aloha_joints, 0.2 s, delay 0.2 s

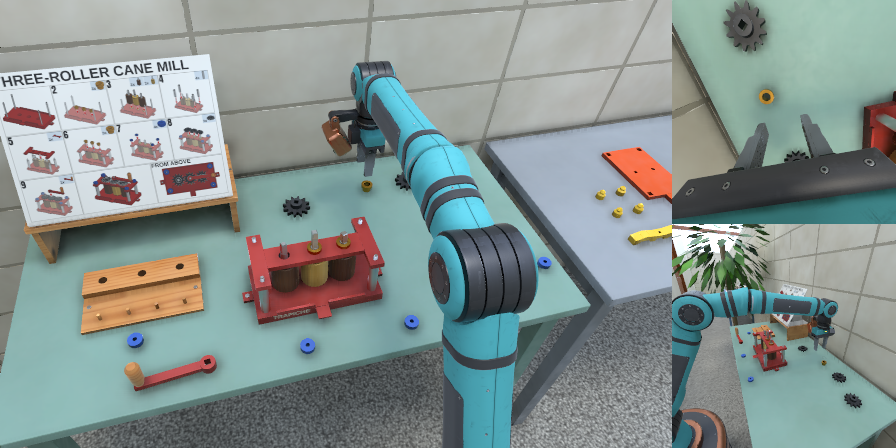R joints 29 22 76 0 82 -94, 779 -390 115, 0 1 -100, -91 42 0, 46. Camera 127 289 869, 51 -47 -72, -65 -76 4
[0.499, 0.385, 1.324, 0.006, 1.434, -1.637, 0.42]

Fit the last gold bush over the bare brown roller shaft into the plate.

[0.523, 0.450, 1.348, 0.002, 1.338, -1.661, 0.42]
